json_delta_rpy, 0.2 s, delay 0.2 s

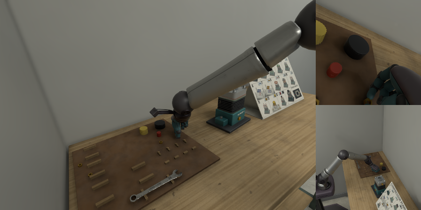R 663 103 10, 0 -1 -100, 89 -46 0, 2, tips 18 34 106, 19 58 108, 7 43 68, -10 40 61, -21 40 55. Base. Camera 183 429 417, 82 -42 -40, -48 -87 -9

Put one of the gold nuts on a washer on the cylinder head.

{"arm": {"grip": 0.00, "middle": {"middle_x": 0.0, "middle_y": 0.0, "middle_z": -1.9}, "ring": {"ring_x": 0.1, "ring_y": 1.0, "ring_z": -1.5}, "little": {"little_x": 0.0, "little_y": 0.3, "little_z": -1.2}}}
